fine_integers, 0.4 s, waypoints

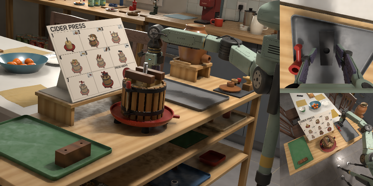R 879 -14 35, 0 0 -100, 35 -94 0, 57. Base. Camera -631 1433 657, 70 -64 -31, -65 -75 8
87921,-1441,3489,30899,5603,-15,5732,0,0,0

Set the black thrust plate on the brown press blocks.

87990,-1382,2596,30906,5600,-6,1411,-10,15,-1
